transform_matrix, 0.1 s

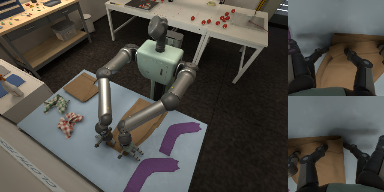R 670 -83 821, 0 0 -100, -1 -100 0, 41, tips 0 -31 145, 23 103 129, 0 28 147, -23 103 129. L 654 70 821, 0 -1 -100, -2 -100 1, 41, tips 0 31 145, 23 -100 131, 0 -28 146, -23 -103 129. Base. Camera 847 301 1824, -53 -29 -80, -48 88 0
right matrix: 1.000 -0.008 0.005 0.670 -0.008 -1.000 0.004 -0.083 0.005 -0.004 -1.000 0.821; gripper: 0.041; thumb: 0.000 -0.031 0.145; index: 0.023 0.103 0.129; middle: 0.000 0.028 0.147; ring: -0.023 0.103 0.129
left matrix: 1.000 -0.019 0.001 0.654 -0.019 -1.000 -0.012 0.070 0.001 0.012 -1.000 0.821; gripper: 0.041; thumb: 0.000 0.031 0.145; index: 0.023 -0.100 0.131; middle: 0.000 -0.028 0.146; ring: -0.023 -0.103 0.129
base: 0.000 0.000 0.000

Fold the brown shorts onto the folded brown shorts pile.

right matrix: 1.000 -0.009 0.002 0.670 -0.009 -1.000 -0.006 -0.083 0.003 0.006 -1.000 0.818; gripper: 0.022; thumb: 0.000 -0.026 0.145; middle: 0.000 0.023 0.147; ring: -0.023 0.103 0.128
left matrix: 1.000 -0.018 -0.001 0.654 -0.018 -1.000 -0.001 0.069 -0.001 0.001 -1.000 0.818; gripper: 0.032; thumb: 0.000 0.026 0.145; index: 0.023 -0.103 0.128; middle: 0.000 -0.023 0.146
